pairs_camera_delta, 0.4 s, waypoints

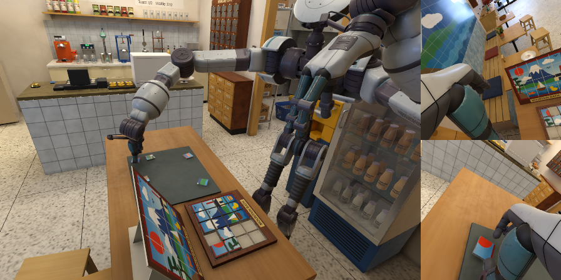R -382 92 1139, -4 88 48, -16 -48 86, 29, tips 25 24 133, 25 92 135, 8 54 93. L 211 -45 453, -5 88 47, 75 -28 60, 119, tips 22 14 152, 30 -130 154, 6 -130 154. Base. Camera 666, 5 -88 -47

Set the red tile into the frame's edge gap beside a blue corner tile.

R: position x=-12 y=+1 z=+5 rotation rx=-0.3 ry=+0.2 rz=+0.6 thumb thumb_x=+0 thumb_y=+0 thumb_z=+0 index index_x=+0 index_y=+0 index_z=+0 middle middle_x=+0 middle_y=+0 middle_z=-1 | L: position x=+0 y=+0 z=-1 | base forward=+0 left=+0 turn_left=+0.0
